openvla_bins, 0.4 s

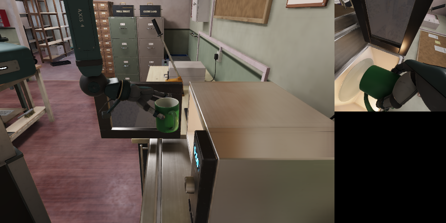R -4 -4 640, 83 55 -8, 37 -43 83, 71, tips 16 5 125, 21 91 125, 4 91 125. Camera 1399, 1 -89 -46

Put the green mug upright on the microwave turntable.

140 183 168 128 127 127 147 128 128 128 128 128 128 128 128 128
